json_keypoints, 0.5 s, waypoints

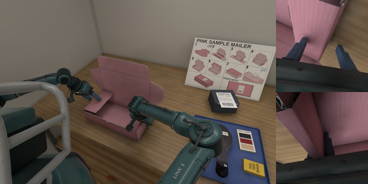R 512 -46 19, 35 -1 -94, 1 100 -1, 9. L 498 262 91, 37 -29 -88, 2 95 -31, 70. Base. Camera 22 -297 695, 66 38 -64, 45 -89 -6
{"right": {"points": [470.3, -44.3, 131.6, 512.1, -60.6, 19.4, 512.5, -31.4, 19.1]}, "left": {"points": [453.9, 297.1, 196.7, 499.2, 304.4, 77.1, 497.7, 219.2, 104.9]}, "base": [0.0, 0.0, 0.000]}

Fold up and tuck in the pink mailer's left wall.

{"right": {"points": [469.3, -43.1, 116.1, 512.3, -57.0, 4.5, 512.7, -37.1, 3.9]}, "left": {"points": [462.4, 278.2, 192.3, 507.2, 290.6, 74.4, 505.9, 211.3, 93.8]}, "base": [0.0, 0.1, 0.000]}
